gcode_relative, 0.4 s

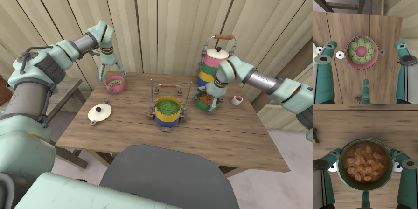R 606 -174 43, 24 2 -97, -39 -91 -12, 119, tips 0 -68 147, 58 33 147, -58 34 147. L 646 414 116, 16 22 -96, 79 56 26, 142, tips 0 82 147, 71 -41 147, -71 -41 147. Base. Head 12 48. Camera 104 17 509, 65 14 -75, 21 -98 0

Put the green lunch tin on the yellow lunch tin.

T1 G91 G1 X-2.6 Y3.3 Z58.8 A0.0 B0.0 C0.0 S104.2
T2 G91 G1 X0.3 Y-0.1 Z-0.2
